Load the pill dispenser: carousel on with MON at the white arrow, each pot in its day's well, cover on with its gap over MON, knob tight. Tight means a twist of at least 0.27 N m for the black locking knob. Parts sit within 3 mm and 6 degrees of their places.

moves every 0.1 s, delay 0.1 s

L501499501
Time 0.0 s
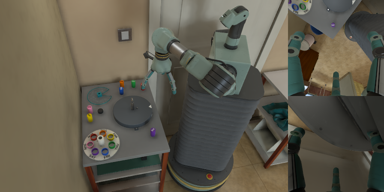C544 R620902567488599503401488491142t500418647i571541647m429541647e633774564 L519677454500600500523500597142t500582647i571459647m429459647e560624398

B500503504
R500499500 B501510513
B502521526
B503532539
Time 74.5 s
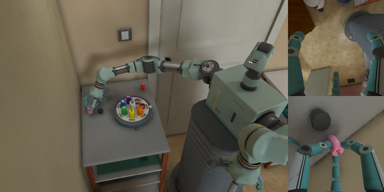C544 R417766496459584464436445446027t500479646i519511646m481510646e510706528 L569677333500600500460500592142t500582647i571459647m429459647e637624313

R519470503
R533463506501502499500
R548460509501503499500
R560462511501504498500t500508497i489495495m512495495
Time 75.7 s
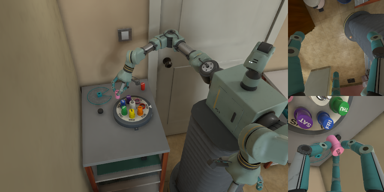C544 R464739505459586472427450453026t500479646i519510646m482511646e543683562 L569677333500600500460500592142t500582647i571459647m429459647e637624313

R566490511500504498500i484493493m515493493e551474518
R558503510500504498500e543481513
R546520508500504498500
R533531505500503498500t500506498i489496496m511496496
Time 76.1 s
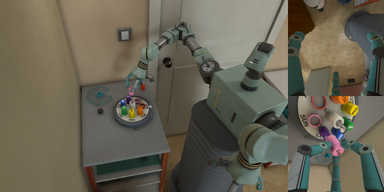C544 R484737508459587474424451457026t500480646i519510646m482511646e559674569 L569677333500600500460500592142t500582647i571459647m429459647e637624313

R520535503500502498500
R511531501i488496495
R506520500500501499500
R503510500
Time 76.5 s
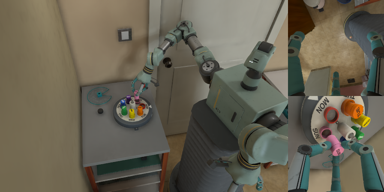C544 R490747509460588475422453459027t500479646i519511646m481511646e563673570 L569677333500600500460500592142t500582647i571459647m429459647e637624312

hold
hold
hold
hold
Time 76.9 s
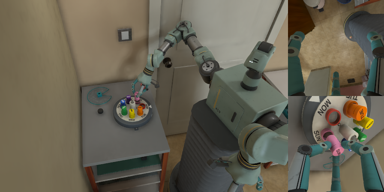C544 R491749509460588475422453459027t500479646i519511646m481511646e563673570 L569677333500600500460500592142t500582647i571459647m429459647e637624312

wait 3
R501498501
hold
hold
R501499500
hold
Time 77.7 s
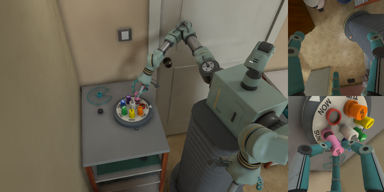C544 R491749510460588475422453459027t500479646i519511646m481511646e563673570 L569677333500600500460500592142t500582647i571459647m429459647e637624312

hold
R501503500501500500500
R502508500502500500500
R502513500
R502515500
R501515500
